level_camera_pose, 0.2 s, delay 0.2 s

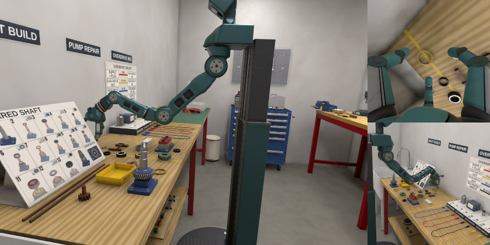R -467 308 1098, -25 97 0, 95 25 17, 87, tips 0 -52 153, 45 26 152, -45 26 152. Base. Camera 381, 1 19 98, 100 -4 0
R383577524475597500595525517087t500500500i500500500m500500500 B500500500

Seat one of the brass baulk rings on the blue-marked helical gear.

R380587519497600500598503517072t500508500i493496500m507496500
